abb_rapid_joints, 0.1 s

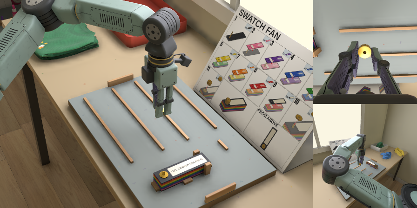R joints -21 113 81 97 66 95 -62, 645 -259 118, 1 0 -100, 30 95 0, 24. Torso joints 551. Base. Camera -49 -916 903, 56 54 -63, 70 -71 1
MoveAbsJ [-21.0,112.9,80.8,97.3,66.3,95.5,-61.6], vmax, fine, tool0;
g_MoveTo 24.0;
Set_torso [551.1];
Set_base [0.0,0.0,0.0];

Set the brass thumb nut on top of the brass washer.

MoveAbsJ [-15.8,113.2,80.1,98.8,65.4,95.2,-89.2], vmax, fine, tool0;
g_MoveTo 18.1;
Set_torso [552.0];
Set_base [0.0,0.1,0.0];
